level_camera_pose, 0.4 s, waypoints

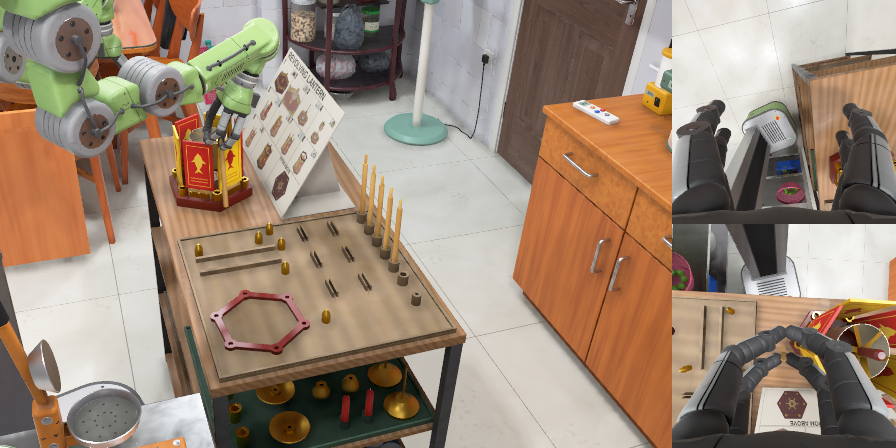R -238 821 1547, -40 90 -14, -39 -4 92, 0, tips 18 -4 146, 18 9 146, -18 8 147, -18 -10 147. L -570 859 1900, 0 100 -1, 99 0 12, 126, tips 18 74 147, 18 -74 147, -18 -74 147, -18 74 147. Base. Camera 1028, 2 56 83, 100 -4 0
R440705637460590486461496592000t500500500i500500500m500500500r500500500 L357715725500600499599500512126t500500500i500500500m500500500r500500500 B500500500

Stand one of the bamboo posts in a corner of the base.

R418700641454588487474500596000t500502499i500496499m500493497r500507497 L357715725500600500599500512126
